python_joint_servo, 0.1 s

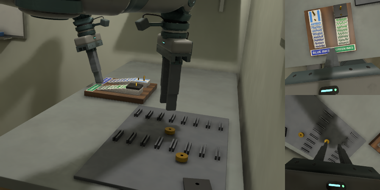R joints 83 58 -85 93 -93 89 -138, 621 -419 84, 0 1 -100, 12 99 1, 44. L joints 97 19 -114 119 -113 62 -107, 530 -6 35, 24 -16 -96, -57 -82 0, 0. Torso joints 783. Base. Camera 291 -1109 338, 33 89 -30, 94 -33 6
right.servo_j([1.456, 1.015, -1.489, 1.632, -1.630, 1.551, -2.410])
right.gripper.move(0.044)
left.servo_j([1.688, 0.326, -1.990, 2.075, -1.970, 1.082, -1.869])
left.gripper.move(0.000)
torso.move(0.783)
base.move(0.000, 0.000, 0.000)

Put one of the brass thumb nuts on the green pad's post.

right.servo_j([1.427, 1.037, -1.501, 1.587, -1.650, 1.517, -2.512])
left.servo_j([1.684, 0.327, -1.991, 2.072, -1.972, 1.079, -1.870])
